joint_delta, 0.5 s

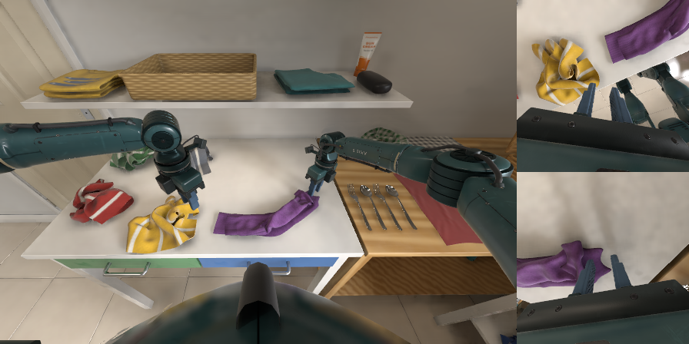R joints 79 26 -102 54 -82 72 -13, 575 -212 843, -7 8 -99, 63 -77 -11, 28. L joints 94 47 -98 114 90 -84 28, 411 179 985, 0 0 -100, -63 -78 -1, 26. Torso joints 436. Base. Head 0 43. Camera 112 0 1369, 73 0 -68, 0 -100 0

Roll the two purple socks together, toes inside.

R494501500518500494526500 B500500500 E501499
